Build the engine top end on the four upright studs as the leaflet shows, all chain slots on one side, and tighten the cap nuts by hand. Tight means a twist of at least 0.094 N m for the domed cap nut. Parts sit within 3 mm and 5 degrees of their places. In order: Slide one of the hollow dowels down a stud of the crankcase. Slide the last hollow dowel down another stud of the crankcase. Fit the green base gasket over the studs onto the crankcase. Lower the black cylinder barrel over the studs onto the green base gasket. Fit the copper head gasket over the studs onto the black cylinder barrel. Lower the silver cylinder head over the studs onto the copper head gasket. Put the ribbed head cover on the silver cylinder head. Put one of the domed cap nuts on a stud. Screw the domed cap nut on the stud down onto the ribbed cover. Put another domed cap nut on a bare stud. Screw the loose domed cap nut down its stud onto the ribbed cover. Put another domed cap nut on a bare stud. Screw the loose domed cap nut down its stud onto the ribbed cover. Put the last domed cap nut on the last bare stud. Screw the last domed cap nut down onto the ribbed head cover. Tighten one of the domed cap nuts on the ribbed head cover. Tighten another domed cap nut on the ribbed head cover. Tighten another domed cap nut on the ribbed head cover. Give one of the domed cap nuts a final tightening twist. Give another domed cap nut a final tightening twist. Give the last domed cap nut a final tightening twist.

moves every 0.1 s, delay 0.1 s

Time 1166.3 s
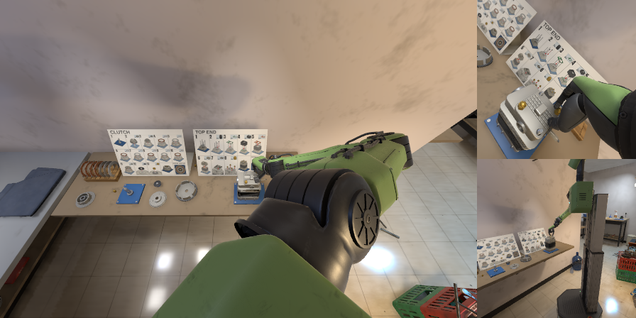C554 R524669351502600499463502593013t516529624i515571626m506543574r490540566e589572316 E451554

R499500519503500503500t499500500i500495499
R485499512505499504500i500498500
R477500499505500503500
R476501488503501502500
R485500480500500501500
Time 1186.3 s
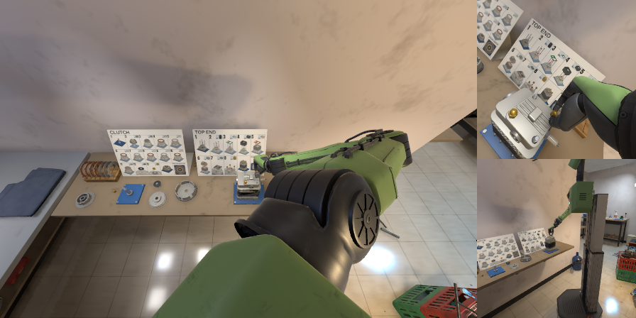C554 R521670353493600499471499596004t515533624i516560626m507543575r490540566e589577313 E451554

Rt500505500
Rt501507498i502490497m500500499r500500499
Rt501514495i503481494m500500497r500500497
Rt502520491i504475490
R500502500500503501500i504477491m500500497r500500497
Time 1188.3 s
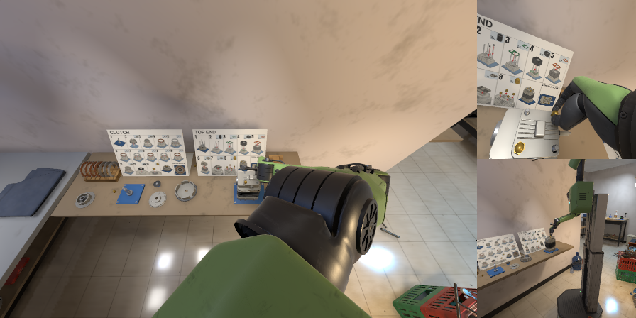C554 R521670353485599506538500592000t512537624i517558626m507545563r490543556e583601297 E451554

R500501500498512498500
R500501500498512497500
R500501500498509498500
R500501500499505499500t511521492
hold
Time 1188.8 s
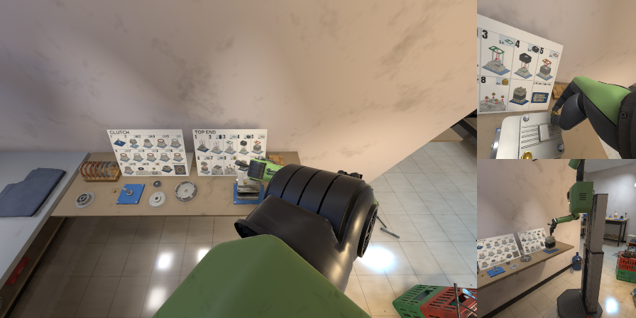C554 R521670353490599506554500584000t512536624i517558626m507545563r490543555e578608296 E451554

hold
R500501500500505500500
R500501500500511501500
R500501500499514501500
R500501500499514500500
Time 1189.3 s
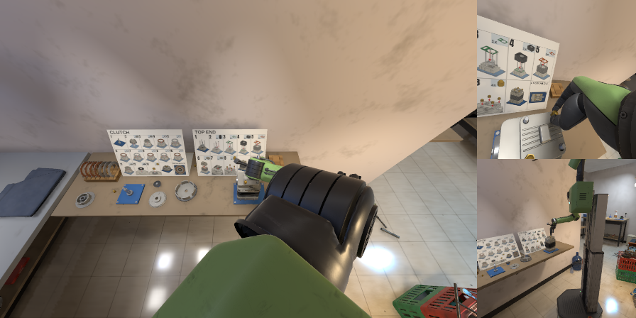C554 R521670353490599507563501578000t513536624i517558626m507545563r490543555e575611295 E451554

R500501500498514499500
R500501501498513498500t511521492
R499501501497513498500
R499501500497513498500
R499501500498508498500t512522492i503479491
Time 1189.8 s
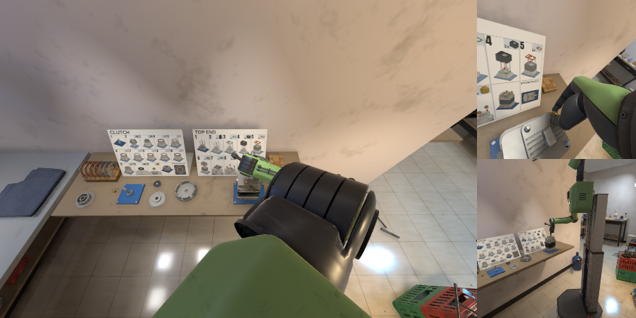C554 R521670353494600506579502561000t513536624i517557626m507545563r490543555e566617296 E451554

R500501500499503499500
hold
hold
Rt507511497i501489496
Rt499500500i499500500
Rt500498500i500501500
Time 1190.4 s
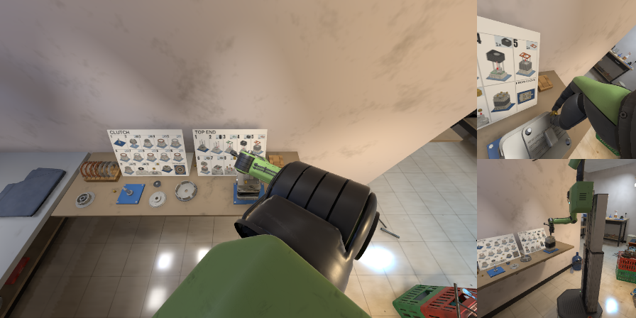C554 R521670353495600505582501557001t513535624i518558626m507545563r490543555e565617296 E451554

Rt501497500i500503500
Rt501496500i500503500
Rt502493500i499506499m500499503r500499503
Rt502492501i498505499m500500506r500498506
Rt503492501i498503499m500500506r500497507
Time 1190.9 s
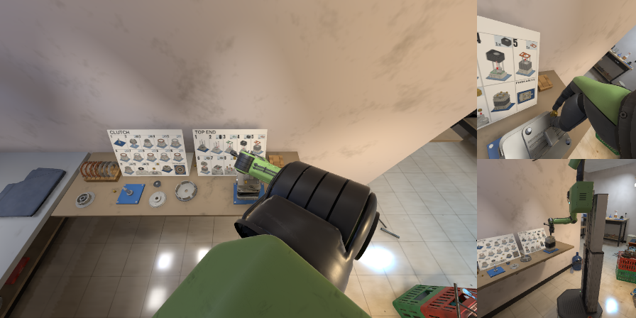C554 R521670353495600504582502557007t513532624i517564626m507544565r490542557e565618296 E451554

Rt503493501m500500506r500499506
Rt503492501m500500502r500500504
R499501501500493500500i500499500m499500502r500500503
R500500500499481499500m499500502
R501500499499472497500t503491502
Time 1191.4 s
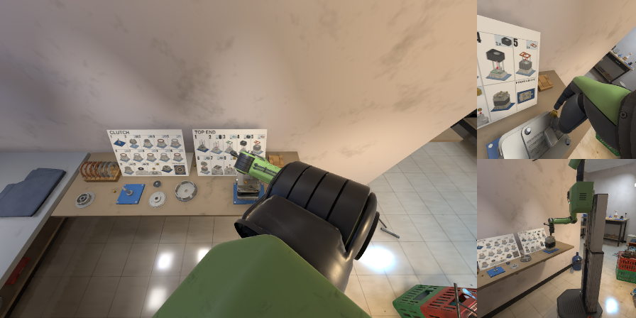C554 R521670353495600504578502563009t515531623i515565625m506544571r490540565e568616296 E451554

R502500499499469496500t501490502m500500502
R503500499499469495500t499490502m500500502
R503500500499469494500t498491502
R503500501499469493500t496493501
R503500502500469492500t495495501
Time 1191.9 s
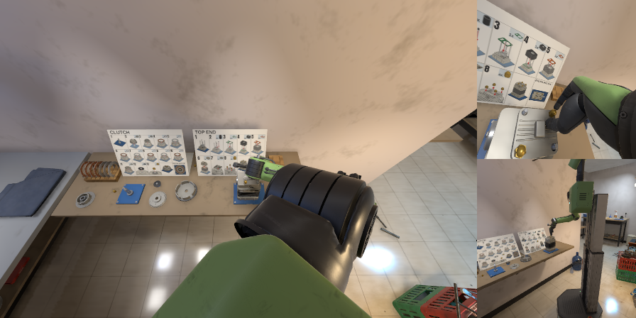C554 R522669353504600501528498596016t519524625i515565625m506544574r490540566e580605297 E451554

R504500502500470492500t495497501
R504500503500473493500t495499501
R504501503501479495500t495501500
R503501503501487497500t496502500
R503501503500493499500t496502499
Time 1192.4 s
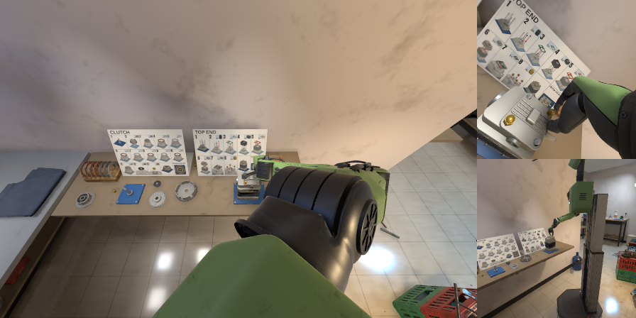C554 R523669353512599505488497599016t515523625i515565625m506544574r490540566e586595302 E451554

Rt500504499
R500499501500498500500t502504499
hold
Rt502502500
hold
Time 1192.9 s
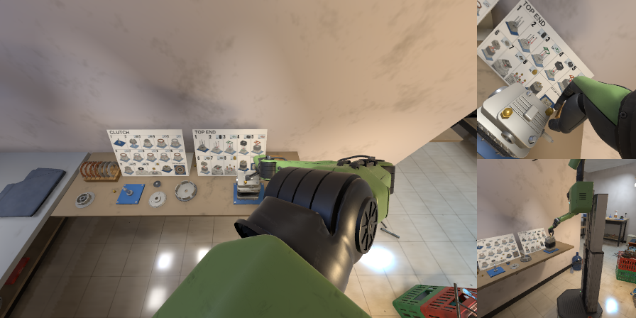C554 R524669354513599505483497598012t514528624i515565625m506544574r490540566e587593302 E451554

hold
hold
hold
R500499500
hold
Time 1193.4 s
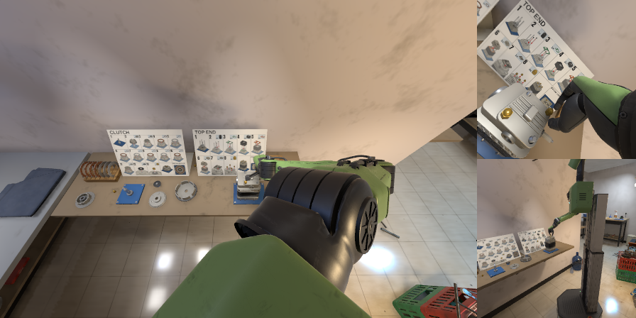C554 R524669354512599506483497598011t515529625i515565625m506544574r490540566e587593302 E451554

hold
hold
R497500499500494500500
R494501499500487500500
R494501499500485501500
R496501498499486502500
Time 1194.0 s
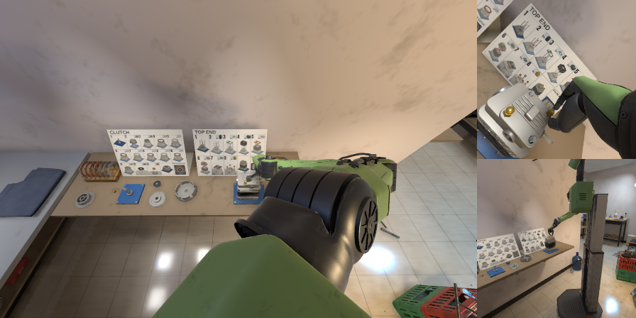C554 R522669354512599507471497596011t515529624i516565625m506544574r490540566e588590304 E451554

R497501499499491502500
R498501499499495501500
hold
Rt503500500
hold
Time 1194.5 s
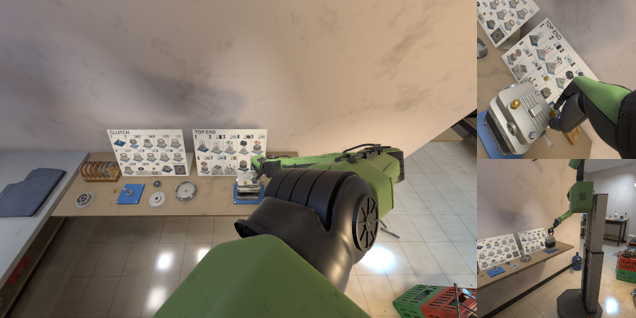C554 R521670353509599507460497592011t513529624i516565625m506544574r490540566e589585307 E451554

Rt504500500
hold
Rt504500500
hold
Rt505500500
R498500500500500501500
hold
R497500500
Rt506501500
hold
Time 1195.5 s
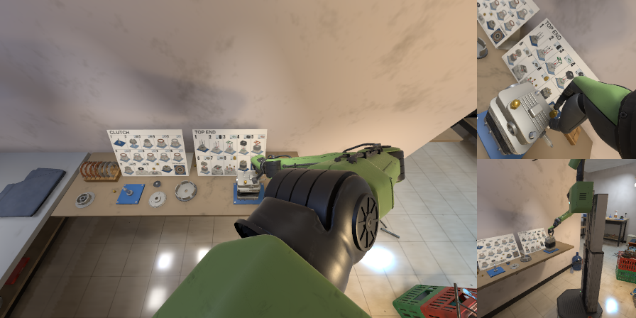C554 R521670353508599507460497591012t513528624i516565625m506544574r490540566e588585307 E451554

hold
R497501500500500501500t507501500
R496501500t507501501
Rt508502501
hold
Rt509501500
Rt510501500
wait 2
Rt504506500i500496500
Rt503506500
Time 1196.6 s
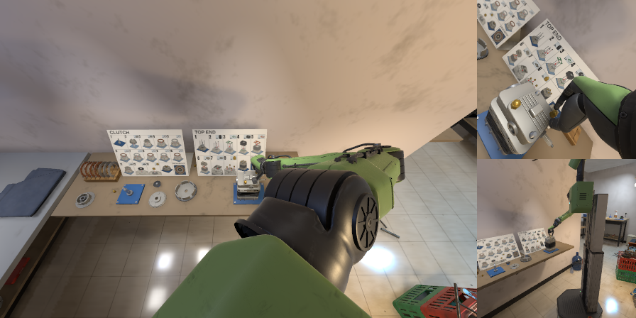C554 R521670353508599507459497591010t513529625i516564625m506544574r490540566e588585307 E451554

Rt502507500i500496500
Rt503508499i500495500
Rt504509499i500497500
Rt505509499i500501500
Rt505509499
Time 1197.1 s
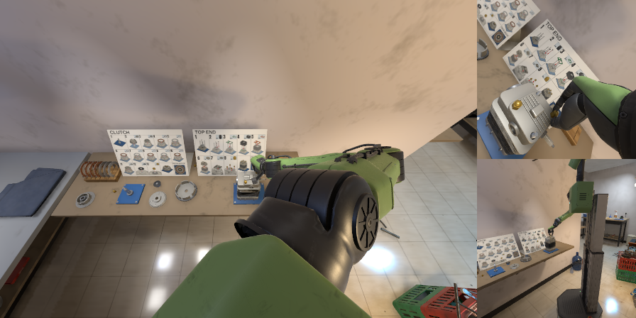C554 R521670353508599507460497591005t510532625i515561626m506544574r490540566e588586307 E451554

R498501501t505510499
Rt505510499
Rt505507498i500497499
Rt506513496i501490497m500500498r500500499
Rt507520493i503483494m500500497r500500497
Rt508524491i504479492m500500497
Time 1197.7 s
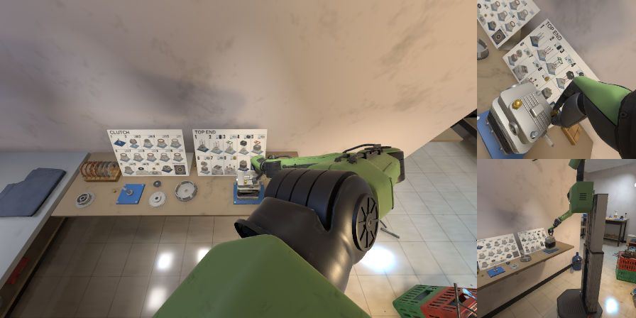C554 R521670353508599507460497591001t509536625i516560625m506544573r490540565e588586307 E451554

Rm500500497r500500497
R497501501500504502500m500500497r500500497
R497501501499509504500m500500497
R497501501499513505500m500500497r500500497
R497501501499515505500
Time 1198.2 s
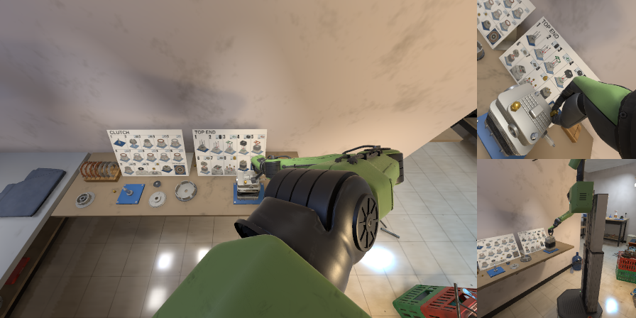C554 R521670353505600506468496595000t509538624i518559625m506544568r490540560e588588305 E451554

R498501501499515505500t511522492m500500497r500501497
R498501501499515505500
R498501501499515505500t514521492m500500497r500501498
R498501501499515505500
R498500501499515505500
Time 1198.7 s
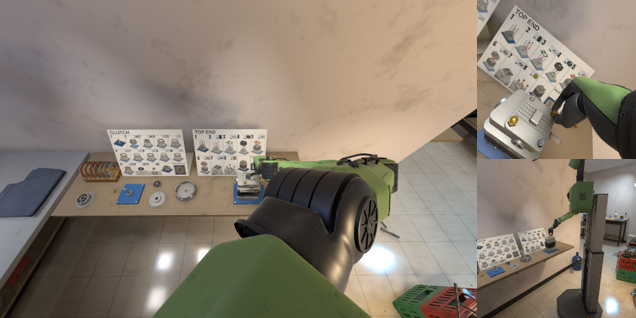C554 R521670353498600503495497600000t505541623i519558625m506544564r490541557e587593302 E451554

R498500501500515504500t516519493m500501499r500502499
R498501501500515504500
R498501501500515504500
R498501501500512503500t518518493
R498501500500507502500
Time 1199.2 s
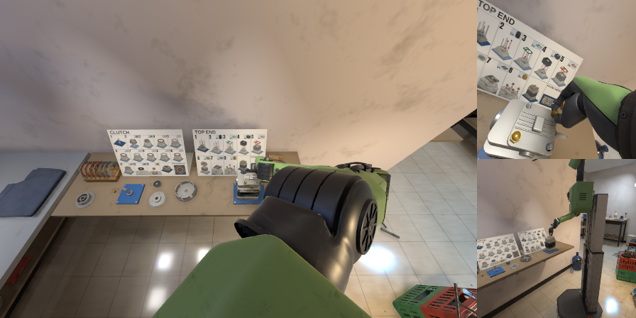C554 R520670353492600504521498598000t505542622i519558625m506545563r490543556e584599299 E451554

Rt520518494i500481492
R499500501
hold
R499501500t521519493i502482493
Rt510510497i502490496
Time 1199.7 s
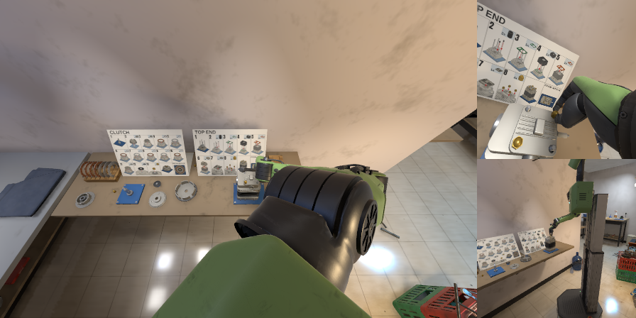C554 R521670353492600504525498597000t508541623i516559625m506545563r490543556e584599298 E451554

Rt495499500i501499500
Rt494497500i501501500
Rt496495500i500501500
Rt500494500i500502499
Rt505488501i499505499m500500502r500499502
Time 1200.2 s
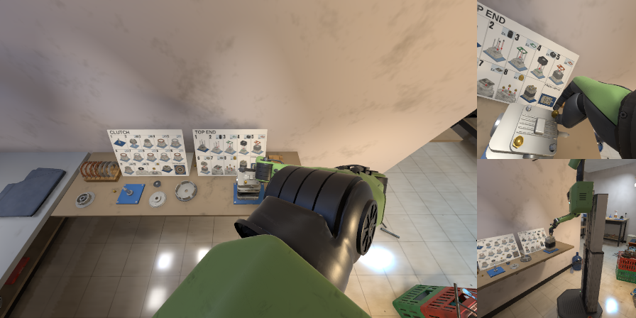C554 R521670353491600504525498597000t502541622i516562626m506545563r490543556e584600298 E451554

Rt510486503i499506500m500501504r500499505
Rt513486503i499503501m500500505r500499505
R501500500500496499500t514487503i500498501m500498508r500499505
R503500500500489496500t515487503i500497500m500498506r500499505
R506500502500485495500t510491501r500499504
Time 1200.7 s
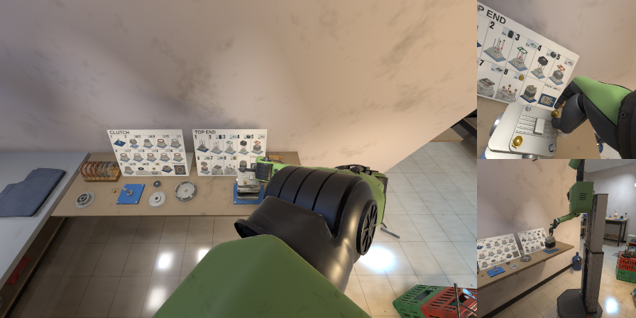C554 R521670353492600504521498598013t516528624i515566626m506544570r490542562e585597299 E451554

R507500503500485495500t505494501m500500502r500499503
R507500502500488496500t501496501m500500502
R505501501500493498500t498498501
R503501501500496499500t496500501
Rt495501501
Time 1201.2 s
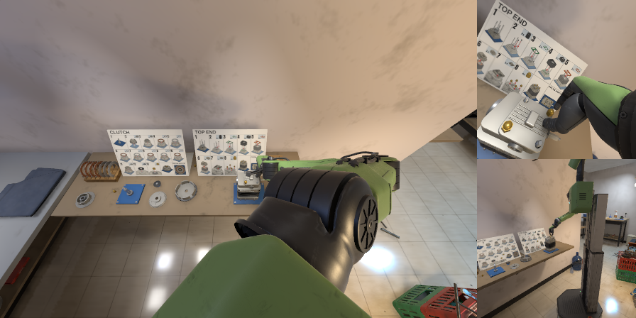C554 R524669353497600503500497600016t525524625i515565626m506543574r490540566e588589304 E451554

Rt493501501
Rt492502500
Rt490503500
Rt491503499
Rt492502499
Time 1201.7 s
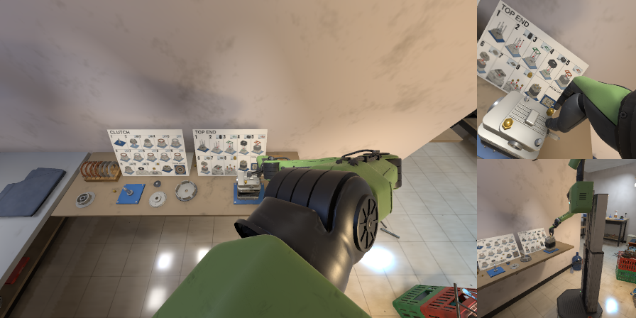C554 R524669353497600503499497600013t518527625i515565626m506543574r490540566e589589304 E451554

Rt494502499
hold
R501498502t497495500i500504500
R500492501501499500500t502495500
R499488500t504496500
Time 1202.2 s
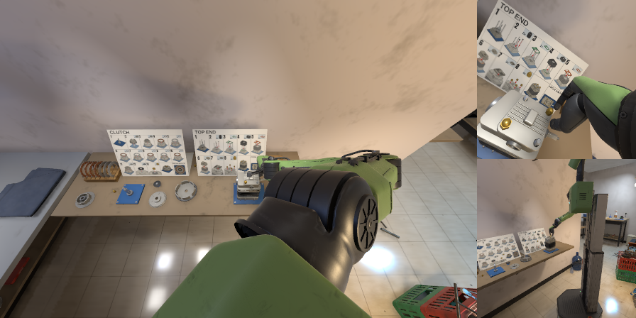C554 R524669353498600503499497600014t511527624i515567626m506543574r490540566e589587306 E451554

R499487500501500500500
R500485500
R501481501501501501500
R499480501
R494482501500500501500
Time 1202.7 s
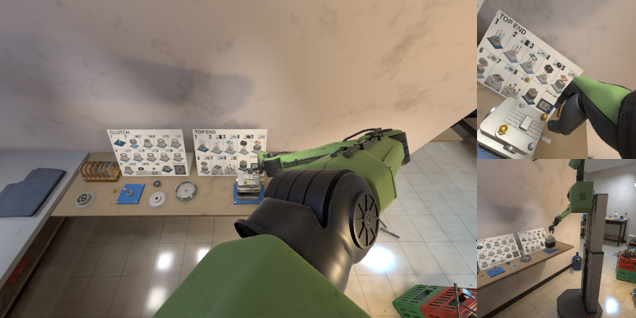C554 R524660354497600505499494600017t515524624i515569626m506543574r490540566e586569320 E451554

R490483501500500502500e465453546
R481481495500499502500e452454548
R472479487500498503500e446461543
R476484486500498503500
R490493493
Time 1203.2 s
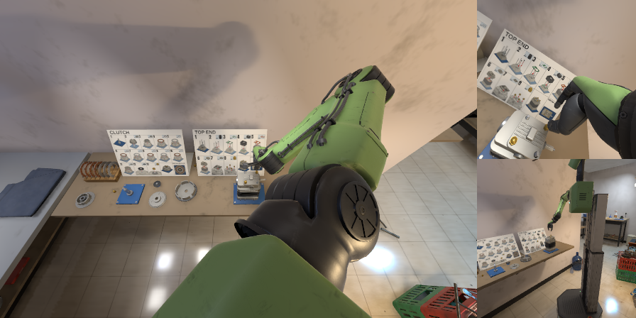C554 R514650351492600506497494600017t515524624i515569626m506543574r490540566e565549340 E451554

hold
R502500500
hold
hold
hold
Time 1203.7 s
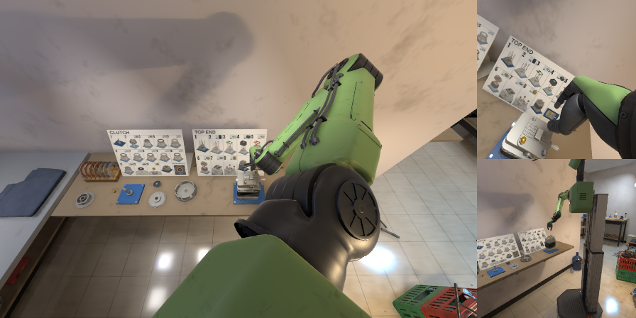C554 R513649350491599506497494600017t515524624i515569626m506543574r490540566e564549341 E451554

hold
R501500499
R502500499
hold
hold
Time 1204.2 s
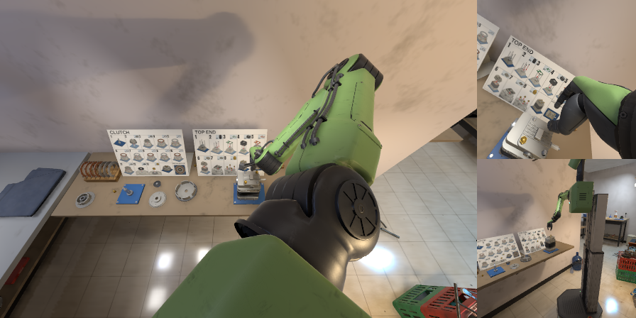C554 R513649350491599505497494600017t515524624i515569626m506543574r490540566e565550340 E451554

hold
R499500500 B500500502
B500500511
B500500526
R499500500 B500500543
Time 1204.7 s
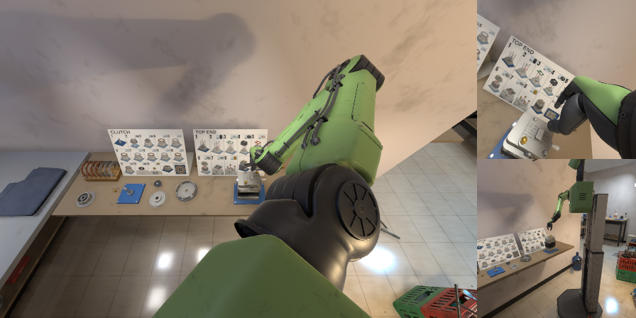C554 R513649350491599505497494600017t515524624i515569626m506543574r490540566e563549341 E451554

R497500500 B500500557
B500500566
B500500570
B500500570
B500500566
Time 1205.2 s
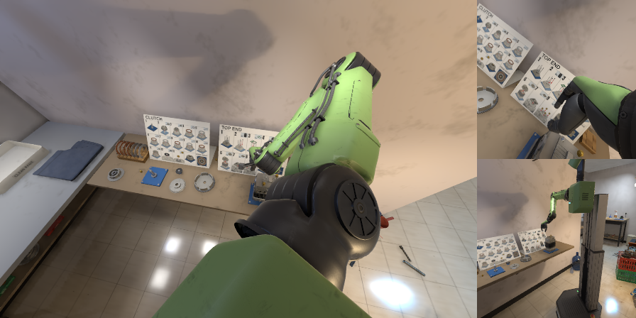C554 R513649350491599505497494600017t515524624i515569626m506543574r490540566e560548343 E451554

B500500557
B500500545
B500500529
R501500500 B500500514
R502500499 B505500507
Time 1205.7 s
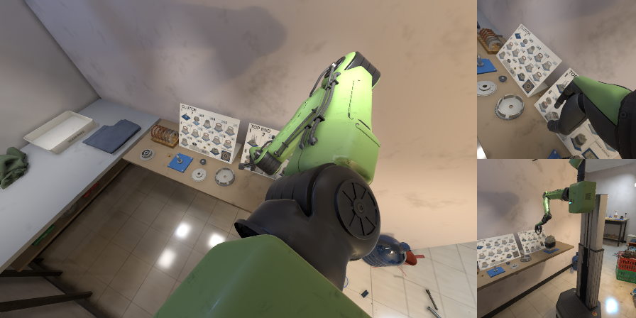C554 R513649350492600505497494600017t515524624i515569626m506543574r490540566e563548342 E451554

B514500512
B526501524
R495501503 B537501536
B547502545
B554503552
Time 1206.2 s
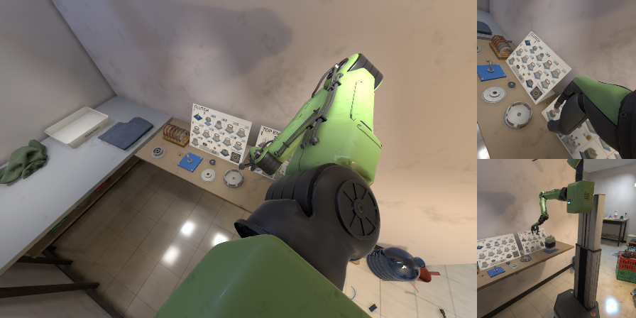C554 R513649350491599506497494600017t515524624i515569626m506543574r490540566e558549345 E451554

R498500500 B560503559
B565504561
B567504564
B568504565
B567504563
